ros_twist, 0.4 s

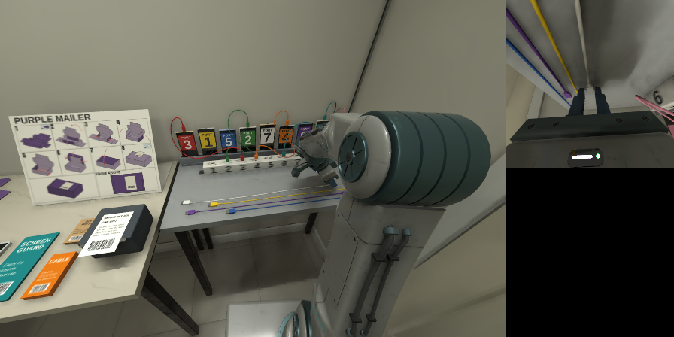R 487 -177 20, 8 -61 -79, 99 14 0, 19. Head -2 38. Camera 10 147 464, 79 -3 -61, -3 -100 0

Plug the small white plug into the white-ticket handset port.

twist: {linear: {x: 0.000, y: 0.000, z: -0.007}, angular: {x: 0.00, y: 0.00, z: 0.00}}
gripper: {position: 0.019}
head: {pan: 0.00, tilt: 0.00}
